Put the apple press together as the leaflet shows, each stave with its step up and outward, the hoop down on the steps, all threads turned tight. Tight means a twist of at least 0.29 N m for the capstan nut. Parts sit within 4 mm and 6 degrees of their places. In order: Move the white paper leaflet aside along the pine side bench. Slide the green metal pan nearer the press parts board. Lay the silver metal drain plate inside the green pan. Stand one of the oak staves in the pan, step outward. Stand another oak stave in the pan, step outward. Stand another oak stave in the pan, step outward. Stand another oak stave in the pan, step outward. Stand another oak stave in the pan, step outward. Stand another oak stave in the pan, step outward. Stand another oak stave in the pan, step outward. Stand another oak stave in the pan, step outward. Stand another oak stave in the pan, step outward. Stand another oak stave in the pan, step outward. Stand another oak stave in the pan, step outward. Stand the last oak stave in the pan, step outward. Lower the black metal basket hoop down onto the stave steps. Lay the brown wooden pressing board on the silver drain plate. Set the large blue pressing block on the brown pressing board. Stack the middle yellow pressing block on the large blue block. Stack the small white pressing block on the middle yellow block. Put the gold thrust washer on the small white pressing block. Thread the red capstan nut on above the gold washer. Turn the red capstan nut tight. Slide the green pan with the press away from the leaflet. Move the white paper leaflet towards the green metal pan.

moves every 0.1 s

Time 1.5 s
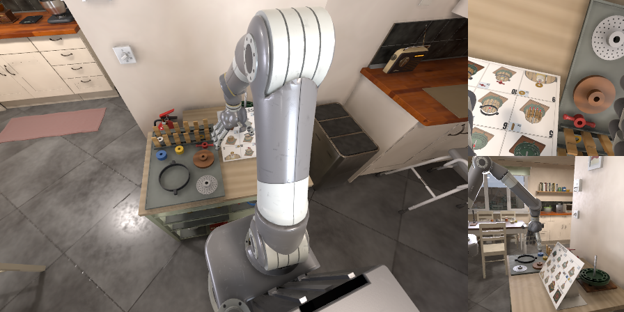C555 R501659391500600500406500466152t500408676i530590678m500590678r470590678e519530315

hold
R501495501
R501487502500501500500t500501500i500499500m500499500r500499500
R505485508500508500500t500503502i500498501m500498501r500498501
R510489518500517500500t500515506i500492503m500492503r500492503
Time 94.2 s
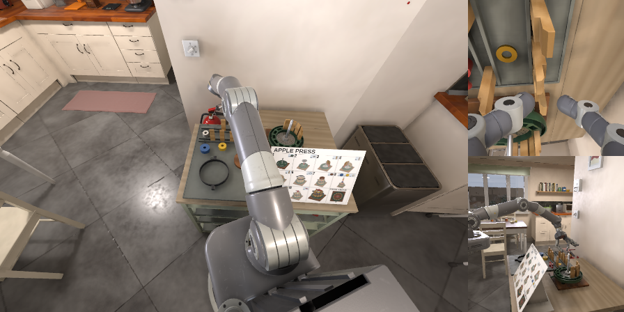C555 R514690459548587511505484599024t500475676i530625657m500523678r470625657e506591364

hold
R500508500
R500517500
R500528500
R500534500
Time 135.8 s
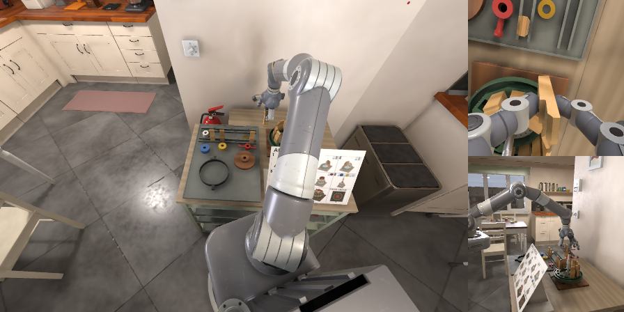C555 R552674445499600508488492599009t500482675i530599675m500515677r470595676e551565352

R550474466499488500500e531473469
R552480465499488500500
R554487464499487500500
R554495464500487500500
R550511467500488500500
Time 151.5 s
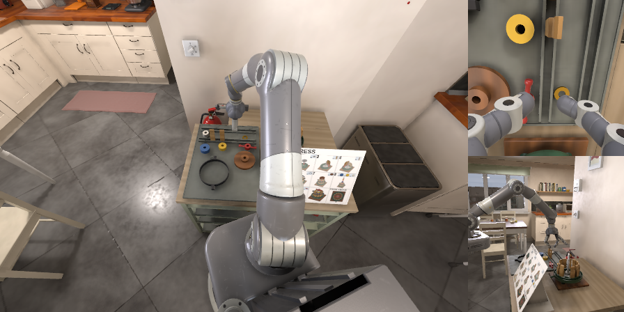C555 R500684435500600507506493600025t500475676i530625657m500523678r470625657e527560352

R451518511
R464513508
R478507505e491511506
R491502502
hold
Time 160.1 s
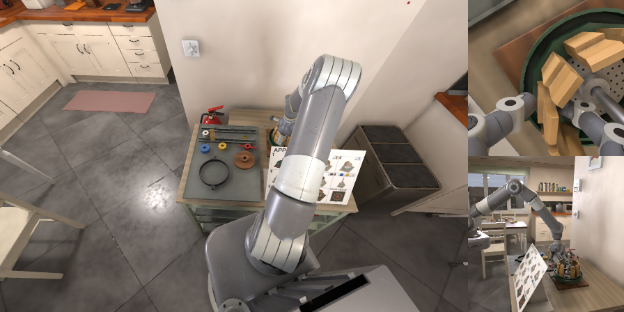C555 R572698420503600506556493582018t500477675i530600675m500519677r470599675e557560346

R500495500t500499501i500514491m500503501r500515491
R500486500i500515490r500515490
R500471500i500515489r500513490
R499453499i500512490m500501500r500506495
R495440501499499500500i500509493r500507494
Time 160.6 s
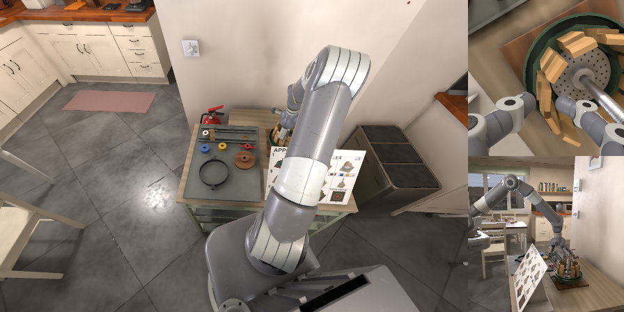C555 R572682420503600507556493583022t500476676i530621660m500521678r470614666e555553341

R487436502499498500500i500505496e490473476
R471443506499496500500
R455457509499494500500
R441476511499491500500t500499500m500501500
R434494512499490500500
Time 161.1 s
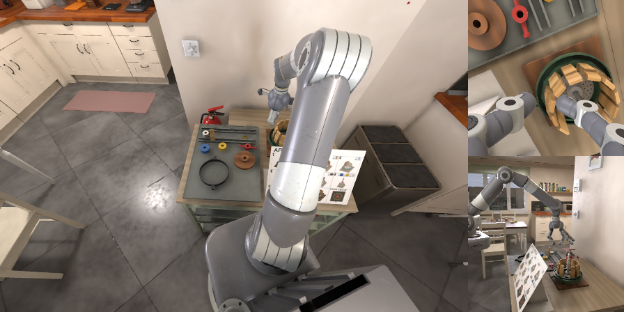C555 R549659424503600506546493588022t500476676i530624657m500522678r470615665e546542333

R432506513500490500500
R433512514500490500500
R434516513500490500500t500499500
R435520512500491500500
R436523512500491500500e478520521
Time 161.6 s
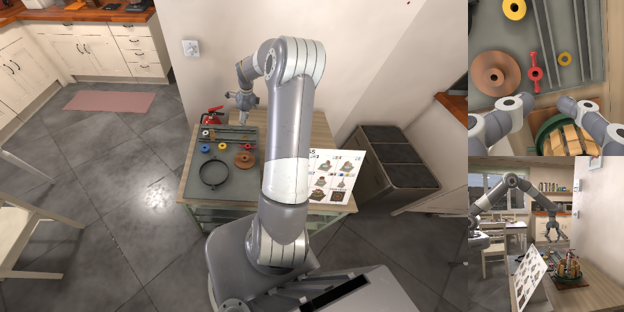C555 R513668431502600506529494595024t500475676i530624657m500523678r470615665e532549342

R437526512501491501500
R439529512501491501500m500501500
R439530511501491500500
R441530511501491500500
R445529511501491500500
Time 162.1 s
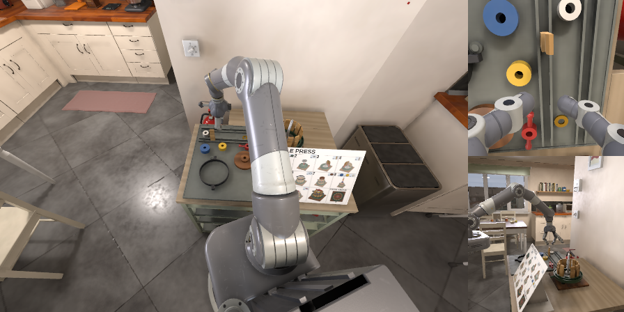C555 R479684437501600506512494599025t500475676i530624657m500523678r470615665e516564354

R456524509501493501500
R470516506501496501500
R484507503501498501500
R495502501
hold
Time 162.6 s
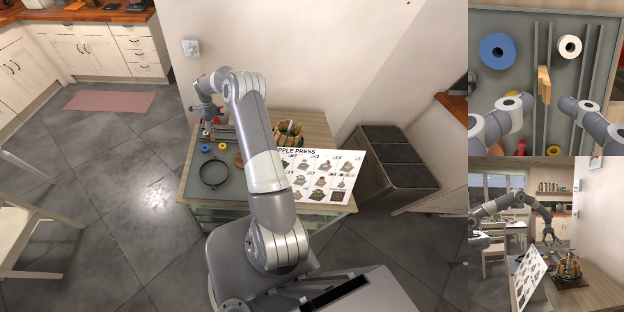C555 R468690440500600507506493600025t500475676i530624657m500523678r470615665e508574358

hold
hold
R500508500
R500517500t500501500m500499500r500510492
R500528500r500507495
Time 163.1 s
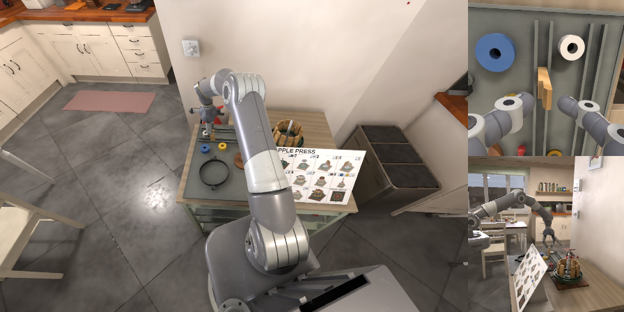C555 R468695440500600507506493600025t500475676i530624657m500523678r470618663e508576359

R500533500
R501530500r500505495
R501520501
R500510500500499500500
R500503499
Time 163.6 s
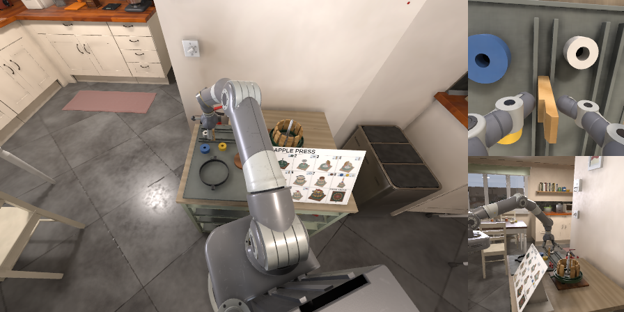C555 R468707440500600507506493600023t500476676i530624657m500523678r470624657e506584362

hold
Rt500504500m500496500
Rt500505500m500495500
Rt500505500m500495500
Rt500505500m500495500
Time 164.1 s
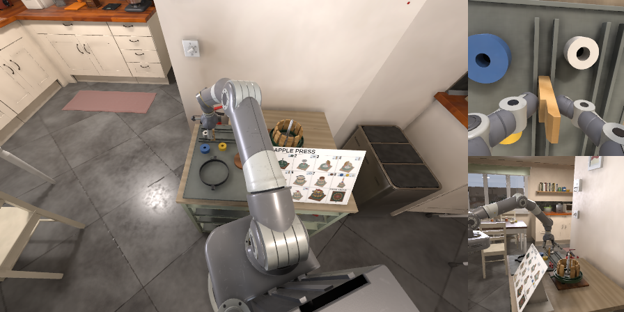C555 R468707440500600507506493600015t500480676i530624657m500518678r470624657e506584362

Rt500505500m500495500
Rt500501500m500499500
Rt500507497i500498501m500488495r500497503
Rt500514494i500495504m500478490r500494505
Rt500518491i500492506m500471485r500493506
Ri500492506m500473487r500492506
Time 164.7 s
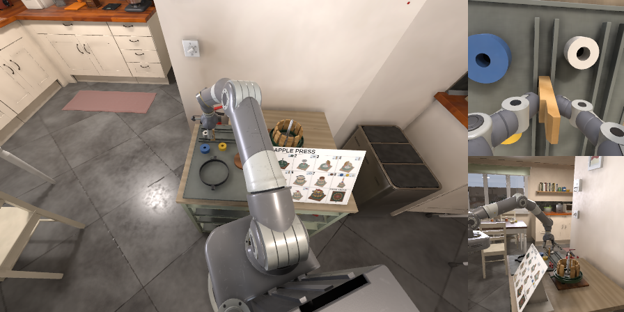C555 R468707440500600507506493600010t500482675i530620661m500516678r470620661e506584362

Rt500518492i500492506m500472487r500492506
Ri500492505r500492506
Ri500492505r500492505
R500499500i500492505r500492505
R500494500i500492505m500472486r500492505
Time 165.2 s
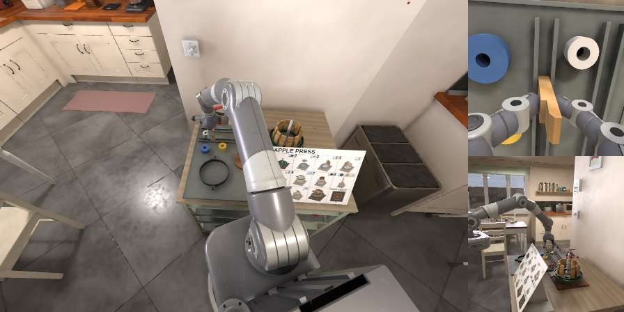C555 R468707440500600507506493600009t500483675i530608669m500516678r470608669e506584362

R500488500i500492505r500492505e504493498
R502481500i500492504r500492505e506489497
R507476498500499500500i500492504r500492504e508483494
R524476492500494500500e520474492
R544480486500490500500
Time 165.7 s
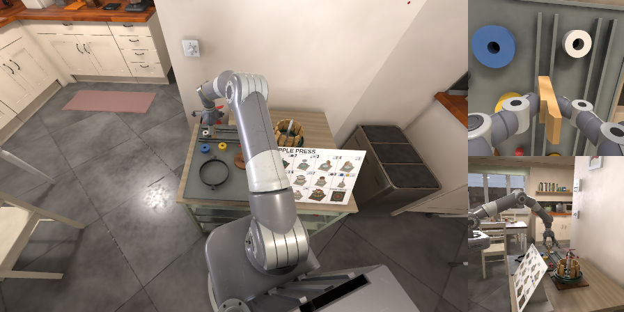C555 R473696438500600507502493600009t500483675i530597675m500516677r470597675e512575359

R557481483500488500500i500498501r500498501
R559481482499486500500
R559481482499486500500
R560481482499486500500
R561481484499486500500
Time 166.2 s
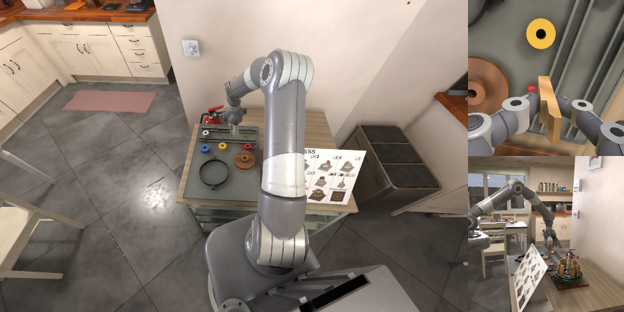C555 R504686428498600507476492597009t500483675i530595676m500516677r470595676e534558350

R561481486499487500500
R562482488499487500500e540486480
R562481491499486500500e538490480
R562481494500486500500e535493481
R561481495500486500500e532496482
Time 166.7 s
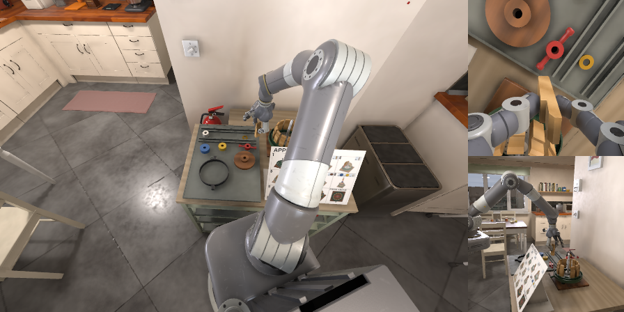C555 R538676422496600507451492587009t500483675i530595676m500516677r470595676e555550338

R562481498499486499500e530499485
R563481501499486499500
R563482504500486500500
R562483504500487500500
R562487504500486500500
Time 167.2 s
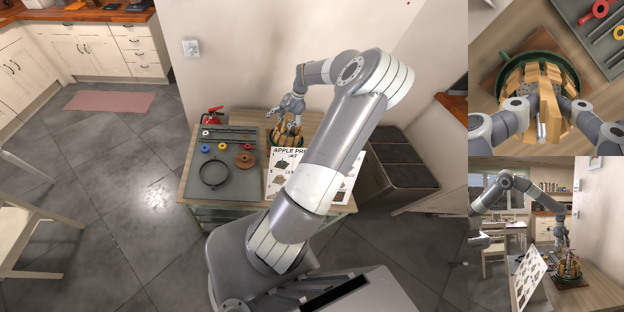C555 R572666423494600505430492571009t500483675i530595676m500516677r470595676e570552331

R561495505500486500500
R553517505500488500500
R542539504500491499500
R524551502500495499500
R509551501500498499500e513528511
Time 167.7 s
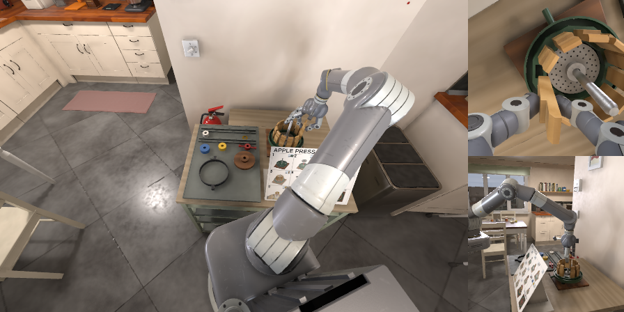C555 R598678424493600503418492556009t500483675i530595676m500516677r470595676e582567335

R500539500
R498525500
R498511500
R499503500
hold
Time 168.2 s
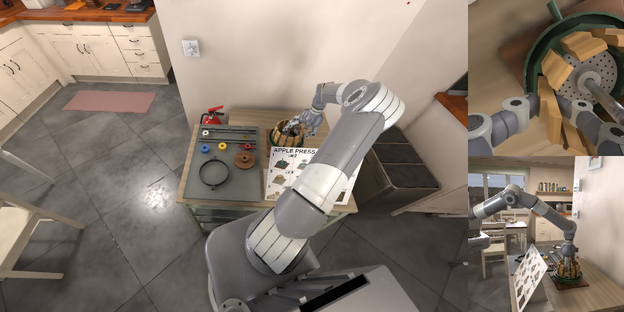C555 R598690425493600504417493556009t500483675i530595676m500516677r470595676e585573338

hold
hold
R500501500501499501500
R500503499
R501505499
R500505500
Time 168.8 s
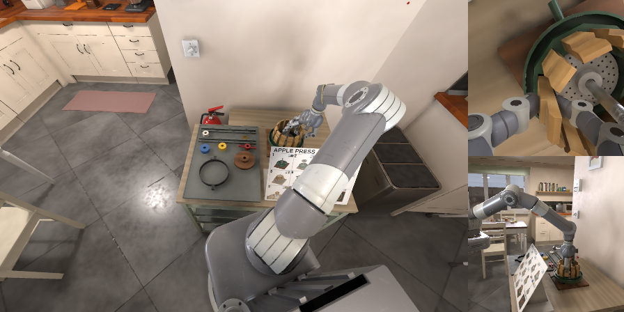C555 R598692425493600504417491555009t500483675i530595676m500516677r470595676e586574337

R499505500
R500505499
R500505499
R500505500
R500505500
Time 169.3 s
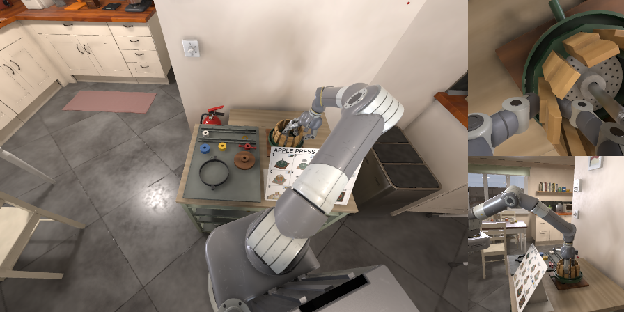C555 R598695424493600504417491555009t500483675i530595676m500516677r470595676e586575338

R500505500
R500505500
R500505500
R500505500
R500504500
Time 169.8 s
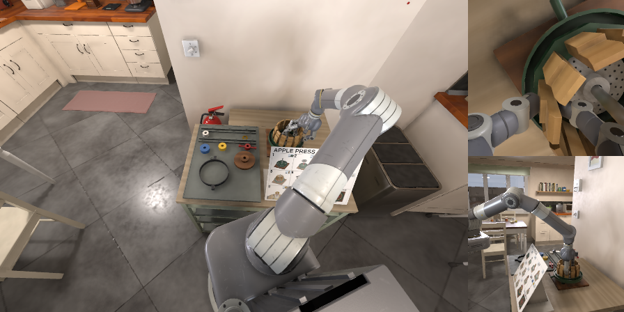C555 R598698424493600504417491555009t500483675i530595676m500516677r470595676e587577339

hold
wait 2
Rt500509497m500485494
Rt500501500m500499500
Rt500498500m500501500
Rt500497500m500502500
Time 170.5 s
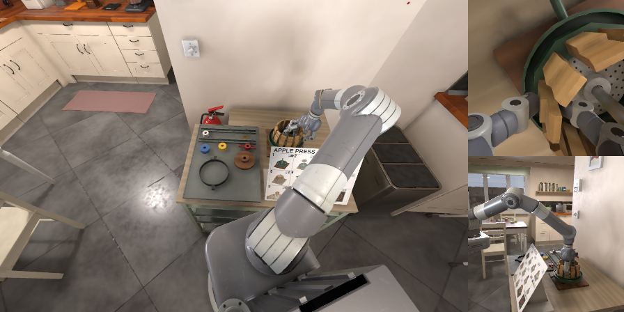C555 R598698424493600504417491555013t500482676i530595676m500518678r470595676e587577339

Rt500496499m500503499
hold
hold
Rt500498500i500514493m500502500r500514492
R499496500t500498501i500517491r500519489
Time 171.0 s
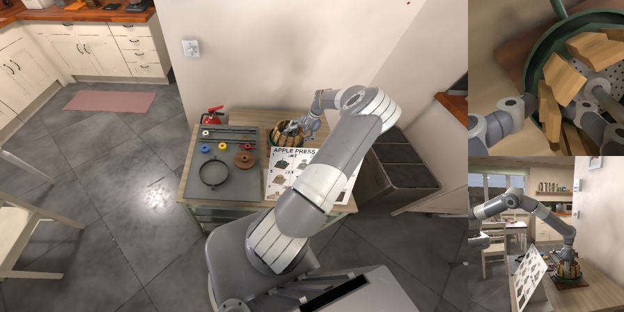C555 R598698424493600504417491555020t500478675i530601673m500521677r470601673e587577339

R499488500i500517490m500501501r500520488
R499474499i500515489r500518488
R499458499i500513490r500512491
R491449497t500497500i500511492m500503500r500508493
R476449492
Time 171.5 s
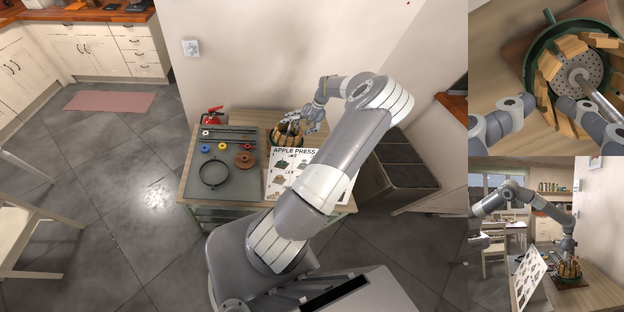C555 R595678423493600505417491555024t500475676i530624658m500523678r470623659e583567334

R461464486t500494500m500506500r500502498e483466483
R449488481499499499500e483473487
R442507479t500493500i500501499m500507500
R440516480499499499500i500502498
R441519480t500493500m500507500
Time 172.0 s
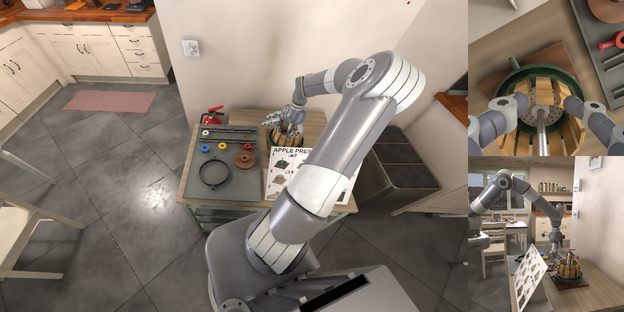C555 R566676413495600504416493554039t500468676i530623659m500531678r470625657e573552329

R442520479499499500500
R442521479498499500500t500493500m500507500
R442520479
R442520479499499499500t500493500m500506500
R442520479m500505500e473499512
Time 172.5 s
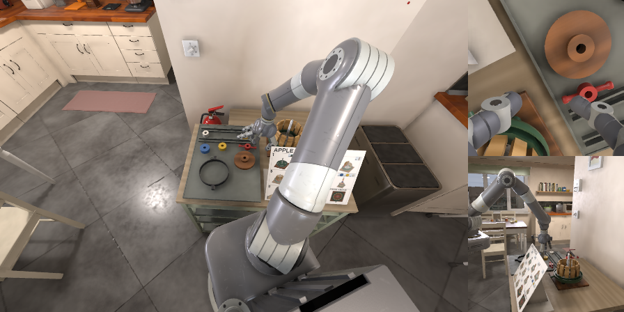C555 R534688402496600502415496553056t500460676i530623659m500539678r470624657e559548334

R441520480500499499500t500493500m500507500e472501514
R442520479t500494500
R442519479499499499500t500493500m500506500
R442519479t500494500m500505500
R442520479t500493500m500507500
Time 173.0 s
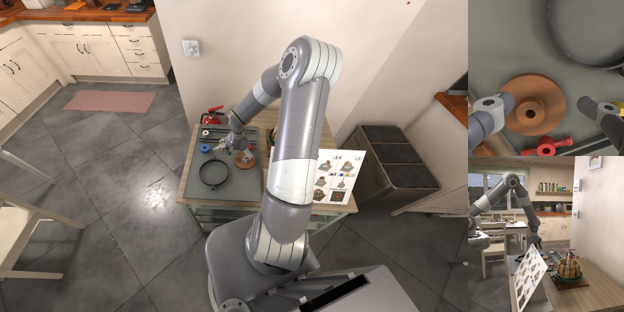C555 R502699390498600501415498552072t500451676i530623659m500547678r470624657e540549342

R442520479499499499500t500494500
R445519481t500493500m500507500
R449517482
R460513485500500500500t500495500m500504500e470510506
R474509490e481508504
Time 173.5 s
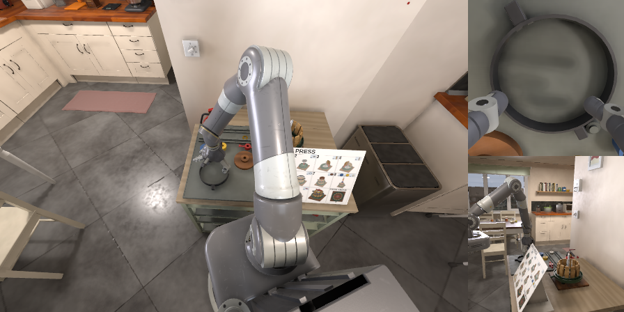C555 R476708381500600500414500552087t500444676i530623659m500555678r470624657e518555348

R486505495500499500500e490504502
Re497502501
hold
hold
hold
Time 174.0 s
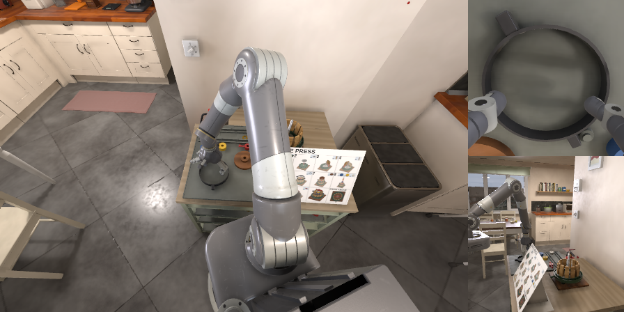C555 R473709380500600500414500551089t500443676i530623659m500555678r470624657e516556348

Rm500501500
Rt500490500i500502498m500510500
Rt500469497i500500499m500531496r500498501
Rt500452489i500502497m500548489r500495502
Rt500450482i500499499m500547485r500495502
Rt500463482i500502496m500533486r500497501
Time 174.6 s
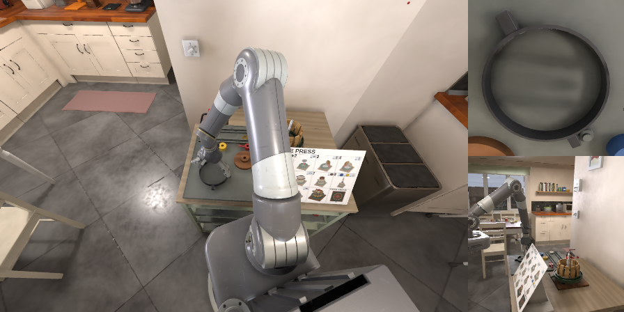C555 R473709380500600500414500551152t500397666i530618663m500604668r470619660e516556348

Rt500478487m500520489
Rt500489493
Rt500493495i500499499
Rt500497498
Rt500497498m500502499
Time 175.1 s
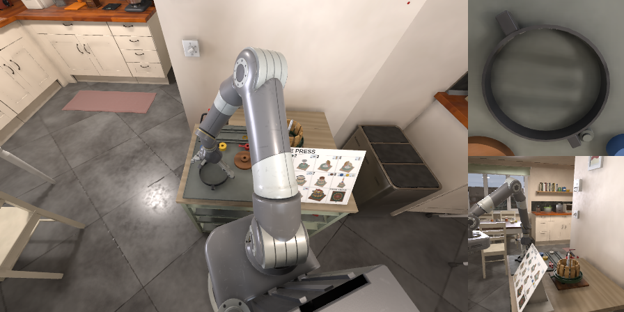C555 R473709380500600500414500551152t500381657i530618660m500617661r470618660e516556348

R500501500t500501501i500498501m500499500r500498501
R500503500
R500506500t500506505i500494503m500494503r500494503
R500509500t500504503i500499500m500501500r500500501
R499510500t500508506i500497502m500499502r500498502
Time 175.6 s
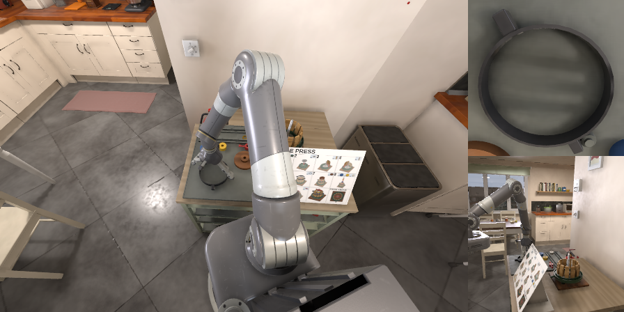C555 R473712380500600500414500551152t500385660i530613663m500614662r470615662e515558349

R499510500t500506505i500495504m500495504r500495503
R500510500t500504504m500489508r500489507
R501510500t500503503i500496503m500491506r500490506
R500508500t500505504i500493505m500492505r500493505
R500507499t500507505m500495503r500495504
